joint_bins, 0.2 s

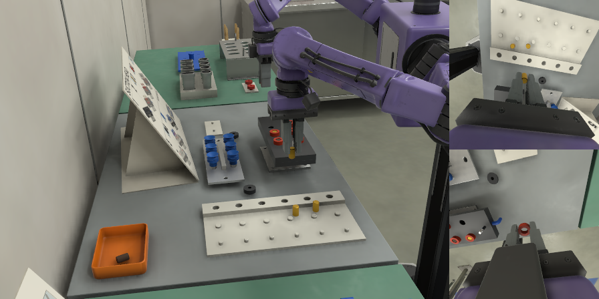R joints 125 35 63 108 -37 -93 79, 458 -111 147, 0 0 -100, 21 -98 0, 25. L joints 121 85 72 127 57 124 101, 384 337 148, 0 1 -100, 98 21 0, 13. Torso joints 724. Base. Camera 404 1249 595, 12 -89 -44, -99 -11 -5

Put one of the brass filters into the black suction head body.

128 128 128 128 128 128 128 55 103 98 152 126 139 116 163 20 129 128 128 128
